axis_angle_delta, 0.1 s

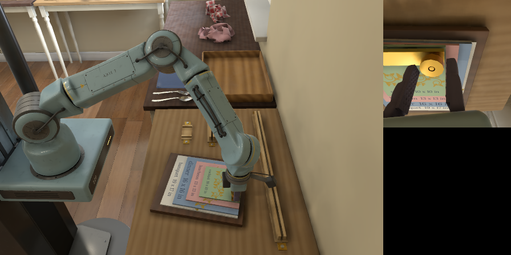R 624 -96 70, 0 -1 -100, 6 -100 1, 39. Base. Camera 544 -650 819, -6 75 -65, 100 4 -4

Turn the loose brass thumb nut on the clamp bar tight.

position: 0.9 0.2 0.0; rotation: -0.01 0.01 1.00 28.0
base: 0.0 0.0 0.0
